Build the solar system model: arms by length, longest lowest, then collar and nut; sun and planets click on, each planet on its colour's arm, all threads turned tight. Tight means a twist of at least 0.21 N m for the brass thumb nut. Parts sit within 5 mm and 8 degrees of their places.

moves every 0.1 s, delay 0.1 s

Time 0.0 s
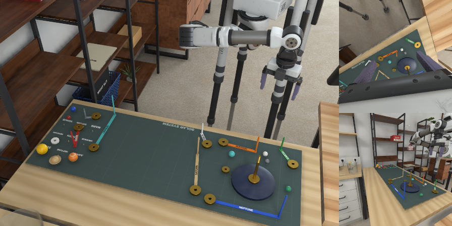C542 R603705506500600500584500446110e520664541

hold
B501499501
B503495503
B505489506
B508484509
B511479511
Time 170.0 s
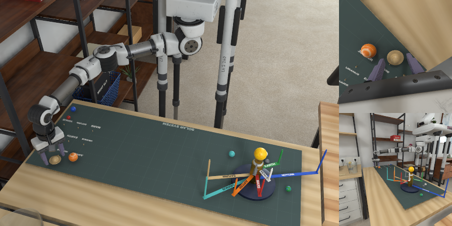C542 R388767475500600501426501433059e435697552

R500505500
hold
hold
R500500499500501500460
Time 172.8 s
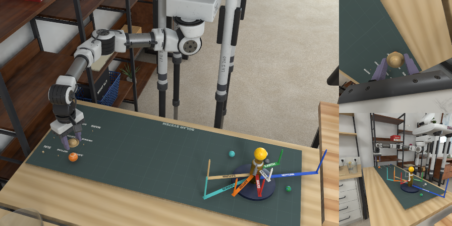C542 R415738470499600500442500419045e433681560

R563483487500485499500e504489492
R563486488500485499500e505490488
R563488488500485500500e506492484
R563490487500485500500e507494481
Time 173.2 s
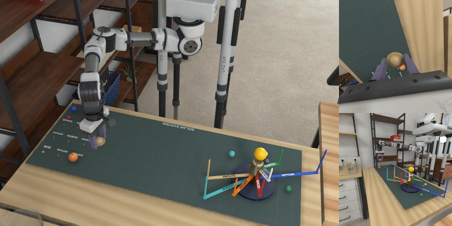C542 R441731465499600500461500408045e434677557

R563492487500486499500
R564492487500486499500
R564493488500485500500
R564495488500485500500
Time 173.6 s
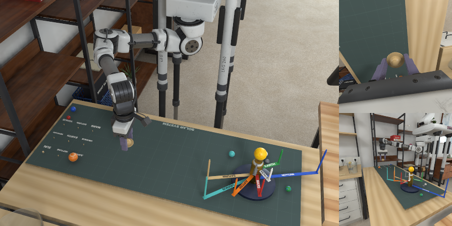C542 R468727460499600500481500402045e438675548

R563496487500485499500
R563497487500485499500
R564498487500485500500
R564499488500485500500
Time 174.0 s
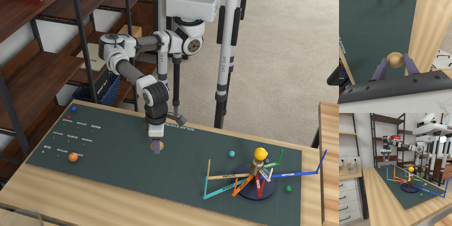C542 R495726455499600500503500400045e445673534

R564499488500485500500
R562500488500485500500
R557500488500487500500
R549501490499489499500
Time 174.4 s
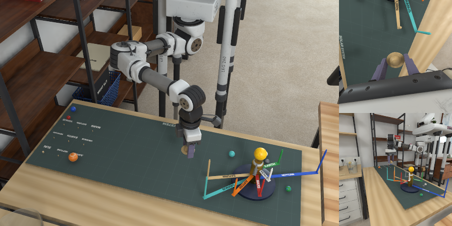C542 R524726450499600500526501404045e462672516

R537501493499491499500
R526501495500494500500
R515500497500496500500
R508500498
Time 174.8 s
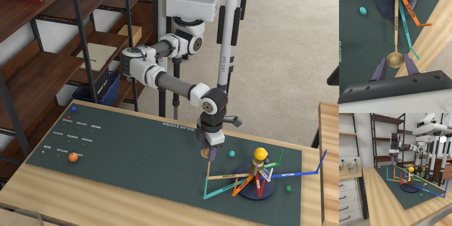C542 R536726448499600500536500407045e469673509

R503500499
hold
hold
hold
R501503501
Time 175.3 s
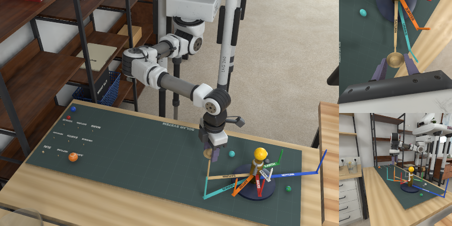C542 R537726448499600500536500407045e470673509

R501507501
R501509501
R500508500
R500507500
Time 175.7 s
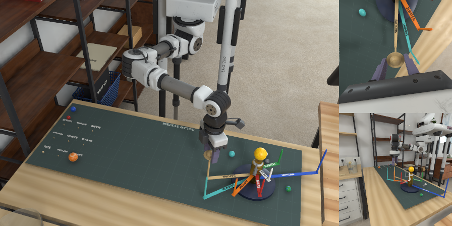C542 R537729448499600500536500407045e470674509

R500506500
R500506500
R500505500
R500506500
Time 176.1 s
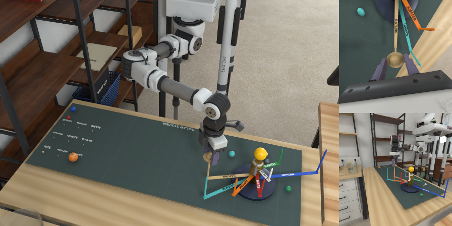C542 R537731448499600500536500407045e469675509

R500506500
R500507500
R500509500
R501512500
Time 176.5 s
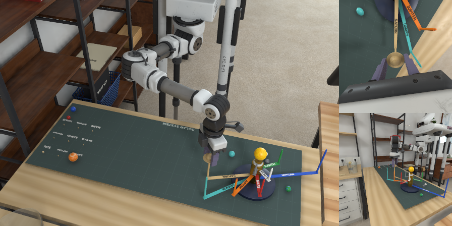C542 R537732448499600499536500407045e469676509

R502513500
R502514500
R503514500
hold
R503514500
hold
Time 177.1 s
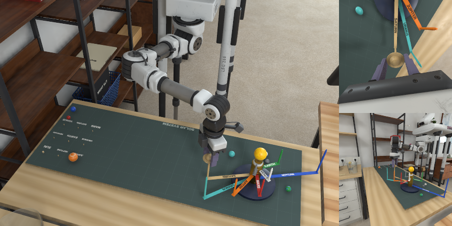C542 R537733448499600499536499407045e469676509

hold
R503510501
R502507501
R501504500
R501501500
R501499500
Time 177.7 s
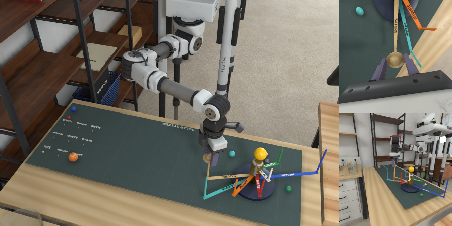C542 R537732448499600500536500407045e469676509

R501498500
hold
hold
R501498500500500499513
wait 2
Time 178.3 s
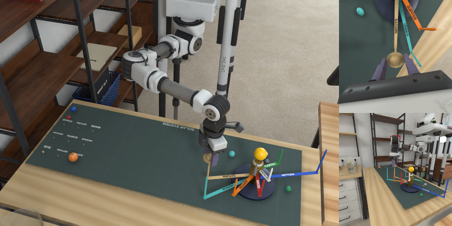C542 R537732448499600500536500407045e469676509

hold
hold
hold
R499500500
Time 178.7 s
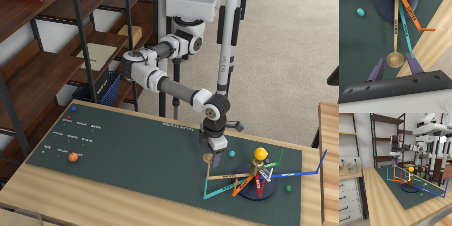C542 R537731448500600500536500407058e469676509

R499497500
R500491501
R500483500
R497477501500500500491
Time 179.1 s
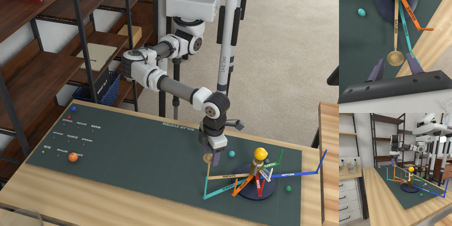C542 R537729448500600500536500407058e469675509

R491475502500502500500
R477480506500505500500
R460489510500508500500
R447499513500511500500
